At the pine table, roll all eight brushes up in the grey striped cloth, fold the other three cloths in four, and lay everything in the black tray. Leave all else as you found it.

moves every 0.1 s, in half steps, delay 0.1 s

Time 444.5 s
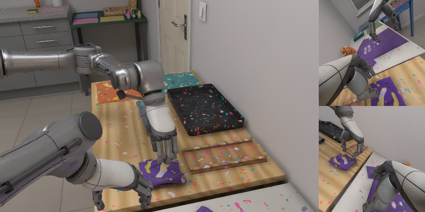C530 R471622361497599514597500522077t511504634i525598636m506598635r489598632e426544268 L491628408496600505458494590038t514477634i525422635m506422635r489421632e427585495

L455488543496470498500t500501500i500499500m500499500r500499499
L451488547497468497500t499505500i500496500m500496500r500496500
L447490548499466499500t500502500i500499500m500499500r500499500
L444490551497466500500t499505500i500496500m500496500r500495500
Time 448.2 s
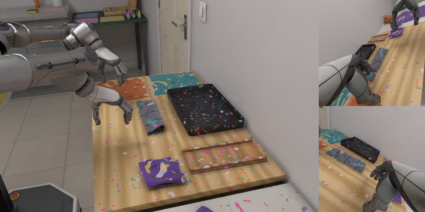C530 R452622452497599513598500521077t511504634i525598636m506598635r489598632e406544360 L441622529501600497408502539068t512491634i525406635m507407635r489406631e381590620

B501564499
B501561499
B501556499
B501550499
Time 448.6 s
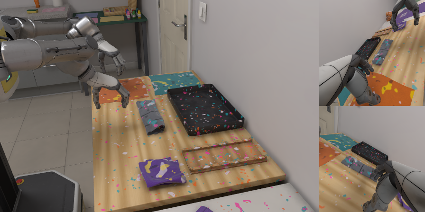C530 R447622479497599513598500521077t511504634i525598636m506598635r489598632e401544386 L436622556501600497408502539068t512491634i525406635m507407635r489406631e376590647

B501544499
B501537499
B501531499
B501523500
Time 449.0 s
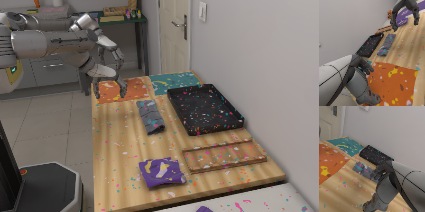C530 R443622497497599513598500521077t511504634i525598636m506598635r489598632e397544405 L432622574501600497408502539068t512491634i525406635m507407635r489406631e373590666

B500516500
B500508500
hold
hold
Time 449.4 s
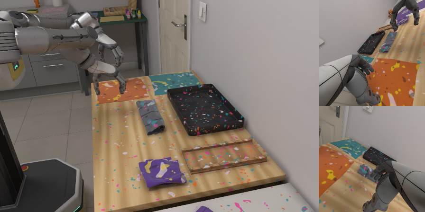C530 R442622505497599513598500520077t511504634i525598636m506598635r489598632e395544412 L431622582501600497408502539068t512491634i525406635m507407635r489406631e372590673

hold
hold
hold
R498500510t500502500i500498500m500498500r500498500 L498500504500498500500t500499500i500502500m500501500r500501500
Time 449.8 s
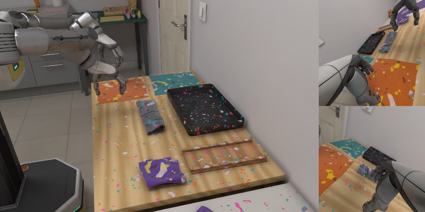C530 R442622504497599514598500520077t511504634i525598636m506598635r489598632e396544412 L431622581501600498408502539068t512491634i525406635m507407635r489406631e372590673

R500504517499500499500t500505500m500499500r500496500 L500504506500494500500t500496500i500503500r500503500
R502508531t501514500i499493500m500496500 L503508509500488500500t500499500i500502500r500501500
R503512544496500498500t500502500i500498500r500499500 L503512511500482500500t500497500i500503500m500504500r500503500
R503516555t500499500m500499500r500497500 L504516516500478500500t500496500i500504500m500502500
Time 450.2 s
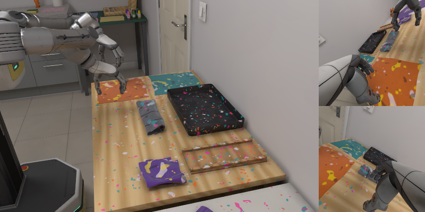C530 R442623508497599513598500521070t512509634i525595636m506596635r489595632e399545415 L432623582501600498406502535065t512489634i525409635m507407635r489408631e372591673

R504518565494500497500t500503500i500497500m500497500r500496500 L507520519500474500500t500501500i500501500r500501500
R505520572494498497500t500501500i500499500m500499500r500499500 L508524520500470500500t500498500i500502500m500503500r500502500
R507524577494498497500t501503500i500495500m500495500r500498500 L507526521501470499500t500497500i500503500m500502500r500504500
R505528578494500497500i500499500m500499500r500497500e565518588 L507526521501470499500t501487498i499508499m500504499
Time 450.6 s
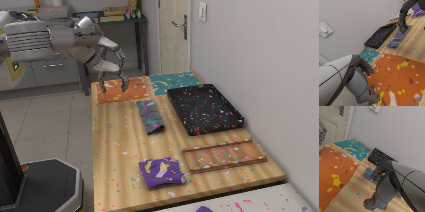C530 R444627520499600509598499521063t512513634i525592636m506593635r489592632e412548428 L433627586501600498401502517061t512488634i525411635m507410635r489410631e372595672

R507528577494500497500t500507500i500496500m500498500r500495500e559518596 L505528520500470500500t500500499i500502500m500502500r500502500
R507526574494500497500t500500499i500499500m500499500r500499500 L507530519500470500500t500499500i500501500m500503500r500502500
R504528568496500496500t500502500i500496500m500495500r500498500 L507530519501472499500t500499500i500501500m500501500r500503500
R503530558497500497500t500501500i500495500r500496500 L505530514501476499500t500500501i500501500m500501500r500501500
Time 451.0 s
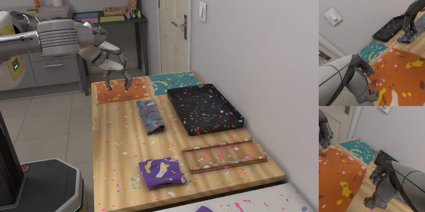C530 R446633536500600505598499521057t513516634i525589636m506590635r489588632e424551447 L435634590502600498400502495052t513483634i525415635m507414635r489413631e372600670

R503528550497498497500t501504500i500495500m500495500r500495500 L504528513500480500500t500498500i500503500m500504500r500503500
R503526535t501504500i500495500m500495500r500495500 L503526509500486500500t500496500m500502500
R501526521499500499500t500506500m500498500 L501526504500492500500t500499500i500501500m500501500r500501500
R498528510t500499500i500499500 L500528500501496499500t500499500m500501500r500501500
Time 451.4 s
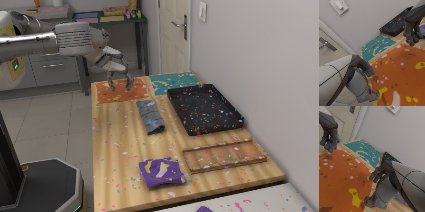C530 R447640547501600502598498522049t513518634i525583636m506584635r489584632e430557460 L436640593502600498402502480047t513481634i525418635m507417635r489417631e371606668

R498530504t500502500i500498500m500499500 L499530499t500501500
R500530500t500499500i500500499 L497530500
R499528499i500500499 L497528500e494510500
R497522500i500501500 L499524499
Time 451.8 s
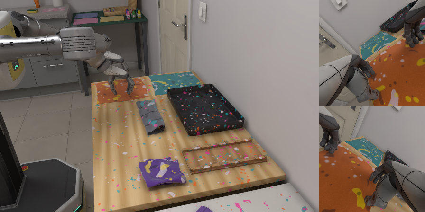C530 R447647549501600502598498521045t514520634i525581635m506582635r489583632e431562463 L437647594503600499402502478046t514480634i525418635m507418635r489417631e370610667

R497516500 L499516499
L499506499
R499502499
hold
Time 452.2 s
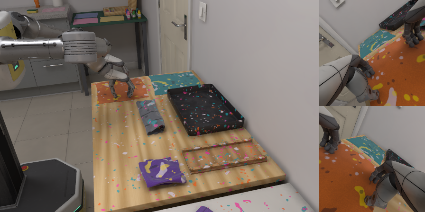C530 R447650549502600502598498522046t514520634i525582635m506582635r489583632e431564463 L437650593503600499402502478046t514480634i525418635m507418635r489417631e369611667

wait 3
R499498499
L497498497
hold
R499498499
hold
hold
R499500499 L499500499
R499502499 L499502499
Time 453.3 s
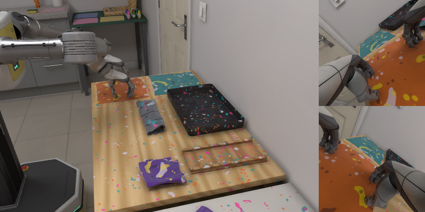C530 R447650549502600502598498522046t514520634i525582635m506582635r489583632e431564463 L437650593503600499402502478046t514480634i525418635m507418635r489417631e369611667

R499504499 L499502499
R497506500 L500502500
R497506500 L500502500
L499504499
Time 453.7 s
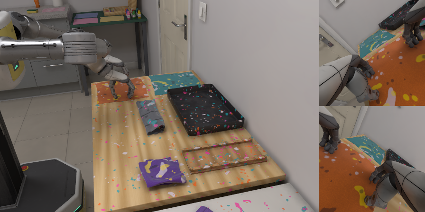C530 R447651549502600502598498522046t514520634i525582635m506582635r489583632e431564463 L437651593503600499402502478046t514480634i525418635m507418635r489417631e369611667

R499506499 L499506499
hold
hold
Rm501499500 L500504500
R499504499
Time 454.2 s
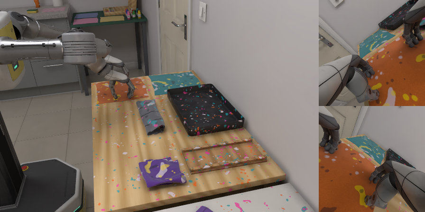C530 R447651548501600502598498522046t514520634i525582635m506582635r489583632e431565463 L437651593502600499402502479046t514480634i525418635m507418635r489417631e369612667

Rt500499501
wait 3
Rt500498500 L497504500500500500500t500500501
hold
L499506499500498500500
Rt500501500r500497500 Lt500499500r500503500
R497506500t500505500i500497500m499499500r500494500 L497506500500500500500t500493499i500503500m500502500r500506500
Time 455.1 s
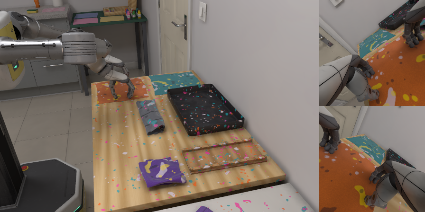C530 R447651548501600502598498522045t514521634i525582635m507581635r489582632e431565463 L437651593502600499402501478045t514480634i525418635m507418635r489418631e369611667

R496506498500500500500t501513498i500493499m499496499 L496504498t501483497i500509499m500505499
R496506498t502521495i499489498m499494498 L496504498t502474493i499514497m500507498
R496506498t503528492i499485497m500491498r500497500 L496504498t502473492i499515497m500509498r500503500
Rt501520494m500492499r500496500 L494502500t501484495m500507499r500504500
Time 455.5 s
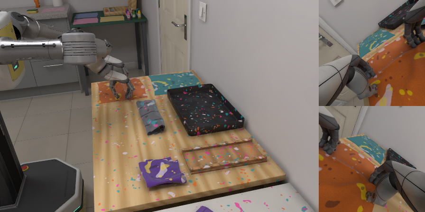C530 R446652548501600502598499522024t516535631i524573634m506577634r489577632e431565463 L436652593502600498402501478018t517460630i524429633m507424633r489423631e369612667

R493502498t500511497i499491498m500493500r500495500 L493502498t499494499m500505500r500505500
R493502498t496480507i501508503m500502503r499500500 L493504498t498503503i500501501m500503501r500505500
R493504498t496480507i501508503m500503502r500499500 Lt497505503m500502501r500505500
R494506497t497487505i501506502r500498500 L496504498t497506503i500499501r500505500
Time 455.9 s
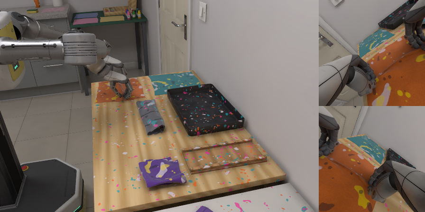C530 R446652548501600502598498522012t517540631i524567634m506570634r488573632e431565463 L436652593502600499402502478003t519452629i524435633m507430633r489429631e369612667

R494508497t499501500i500499500m500500501r500494500 L496506498t498504502m500501501r500504500
R494508497t500504499i500497499m500499500 L494506497t498505502i501498501r500503500
R494508497t500510497i500494498m500497499 L493506498t499501501i500501501m500502501
R494508497t501514496i499492498m500496499 L493506498t499500501
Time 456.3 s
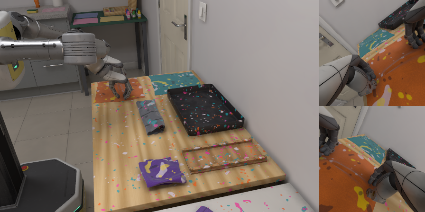C530 R445652548501600502598498522014t517539632i524568634m506571634r488568632e431565463 L435652593502600499402502478006t518456631i524435633m507432634r489434631e368612667

R494506497t501518493i499490497m500495499 Lt500494498i500505499m500504500r500501500
R494506497t500515494i499491498m500495500r500499500 L493506498t500492497i500506498m500504499r500502500
R494506497t500513494i499491497m500496499r500498500 L493506498t500490496i500507498m500505499r500503500
R492506497t500513494i499490497m500496499r500497500 L493504498t499493497
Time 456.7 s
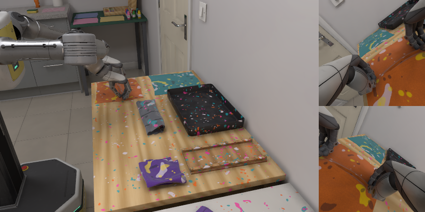C530 R445652548502600502598498522000t519549629i524563633m506565633r488567632e431565463 L434652593502600498402502478000t519451630i524439633m507436633r489436631e368613667

Rt500514494i499489497m500497500r500497500 Lt500488495i499508498m500504500
R494506497t500514494m500497500 L496506498t500487494i499509497m499504499r500501500
R494508497t500514494i499488497m500497500r500498500 L494506497t500486494i498510497r500502500
R492508497t501515493i498487496m500496499r500498500 L493506498t500486494i498511496m500503499r500503500
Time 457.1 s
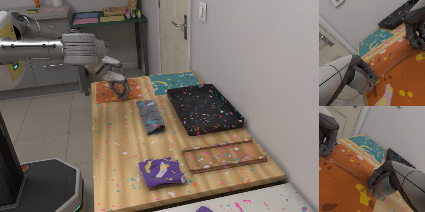C530 R444652548502600503598498522000t519550630i524563634m506562633r489563632e431565463 L434652592502600498402502478000t519448629i525439633m506441632r489438631e368613667

Rt501515493r500498500 L493506498t500486494i498512496m500503500
R492508497t501516493i498487496r500498500 L494508500t500487494
Rt501516492i499486495m500497499 L494508500t500486493i498514495m500503499r500501500
Rt501516492 Lt501485493m500503499r500502500
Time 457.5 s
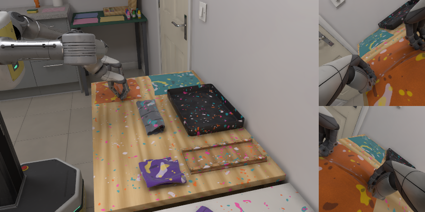C530 R443652548502600503598498521000t519551630i524563634m506561633r489561632e431565463 L433652592503600498402502478000t519447630i524439634m506442633r489440631e368613667

R496508498t501517492i498485495m500496499r500499500 L496508498t501485493
R496506498t501516492 Lt501485493
Rt501516492r500499500 Lt501485493i498515495m500503499
Rt501517492m500496499r500499500 Lt501485492
Rt501518492r500499500 Lt501484492r500501500
Rt501518491i498485494r500499500 Lt501484492i498516494m500503499
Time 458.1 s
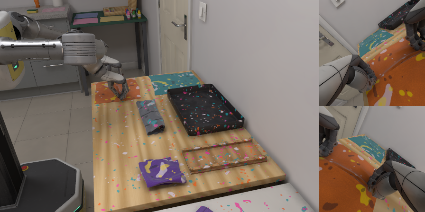C530 R443652548502600503598498521000t519551631i525562635m507560634r489559632e431565463 L433651592503600498402502478000t519447630i524439635m506444633r489443631e368613667

Rt501518491m499495498r500499500 Lt501484492
R499506499t501518491r500499500 L496506498t501483492r500501500
R497502500t501518491 L496502498t501483492m500503499
R497496500t501518491 L497496500t501483492
R497488500t501518491 L497490500t501483491m500504498r500501500
R496478498t501518491 L499480499t501482491i497517493
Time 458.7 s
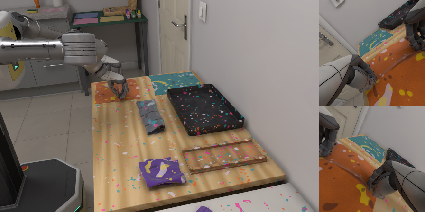C530 R443651548501600502598498522000t519551631i526561634m506559633r489558632e431565463 L433651592502600498402502478000t519447631i525439635m506444633r489444631e368613667

R496470498t501518491 L497470497t501482491
R496466498t501518491 L496464498t501482491
R496464498t501518491r500499500 L496462498t498509504i501501500m500497503r500501500
R497476500t501518491 L496476498t499506504i501505500m500501503r500504500
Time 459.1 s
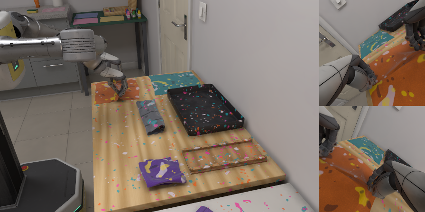C530 R442645548501600502598499522000t519551631i526561634m506559633r489558632e430560461 L432645592502600498402501478000t519447631i524439635m507444633r489445631e370610667

R499490499t501518491 L499490499t499506503i501505500m500501502r499500500
Rt501518491i496485494 Li500506500r500499500
Rt501518491 Lt500496499i499504499m500502499
Rt501518491 Lt500496499
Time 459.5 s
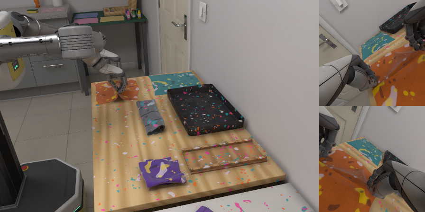C530 R442643548501600502598499522000t519551631i525561634m506559633r489557632e430559461 L432643592502600498402501478000t518454634i525442636m507445636r488446631e370609667

Rt501517491 L497498500t500497499
Rt501516492i498482493
Rt501516492 Li500503499
Rt501516492m500498499 Lt500497499
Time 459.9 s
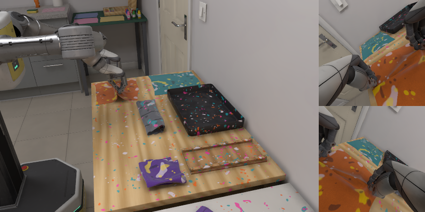C530 R442643548501600502598499522000t519554630i525563635m506557633r489557632e430559461 L432643592502600498402501478000t518453634i524442636m507445635r489445631e370609667

Rt501515492m500497499r500499500 Lt500496499
Rt500513493
Rt500513493
Rt500513493i496482493 Lt500497499
Rt500513493
Rt500514493
Rt500514493r500499500
Rt501514493 Lt500497499
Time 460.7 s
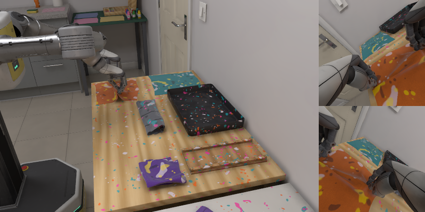C530 R442643548501600502598499522000t520557629i526562636m506555632r489556632e430559461 L432643592502600498402501478000t518453634i525442636m507445635r489445631e370609667

Rt500514493 Lt500497499
Rt500514493 Lt500497499
Rt501514493 Lt500497499
Rt501514493m500498500 Lt500497499
Rt501514492 Lt500497499
Rt501514492i495481492 Lt500497499
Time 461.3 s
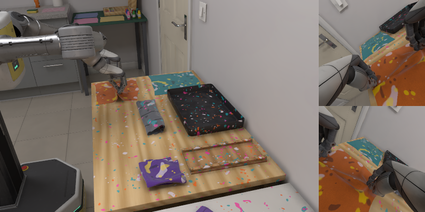C530 R442643548501600502598499522000t520557629i527562636m506555632r489556631e430559461 L432643592502600498402501478000t518453634i525442636m507445635r489445631e370609667

Rt501514492r500499500 Lt500497499
Rt501514492 Lt500497499
Rt501514492i497480492 Lt500497499
Rt501515492 Lt500497499
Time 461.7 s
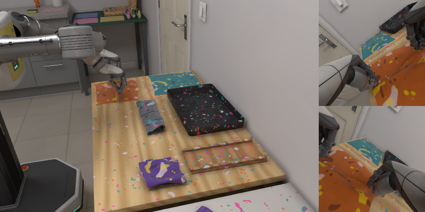C530 R442643548501600502598499522000t520557629i525563636m506554632r489555631e430559461 L432643592502600498402501478000t518453634i525442636m507445635r489445631e370609667

Rt501514493 Lt500497499
Rt501514493r500501500 Lt500497499
Rt501515492 Lt500497499
Rt501515492m500498499 Lt500497499
Rt502507496i498485494m501500500
Rt500499500i499490497m501503501
Rt498490503i500495499m501505503
R497500500t498490502i499497499m500505502 Lt500497499
R500506500t498491502 L496498498t500501500i500501499m500499500r500498500
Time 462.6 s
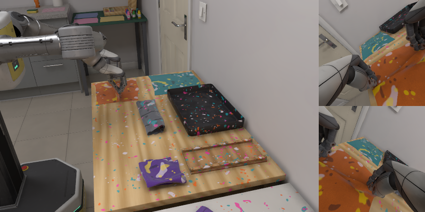C530 R442643548501600502598499522000t519552631i526561636m506557634r489556632e430559461 L432643592502600498402501478000t518453634i525442636m507445635r489445631e370609667

R501514501 L496496498t499503500i500500499m500498500r500497500
R503516500t500501500i500498500 L496496498t499507500i500496500m500493500r500493500
R501512499t501504499i499497499m500499499 L493494498t499503500i500499500m500497500r500498500
Rt500500501i500499500m501500500r500502500 L490492498t499505500i500497500m500495500r500496500
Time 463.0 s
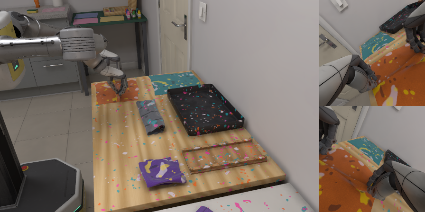C530 R443646548501600502598499522000t518547632i525559636m506559635r489556632e431561462 L432643592502600499402501478001t517457634i525440635m507441635r489440631e370609667

Rt499492502i500504500m500504501r500507500 L490492498m500498500
Rt498489502i500506500m500505501r500508500 L490492498t499506500i500495500m500495500r500495500
Rt498492501i500504500 L487492498t500502500i500498500m500498500r500498500
Rt499493500i500505500m500505500r500506500 L487492498t499504500i500495500m500496500r500496500
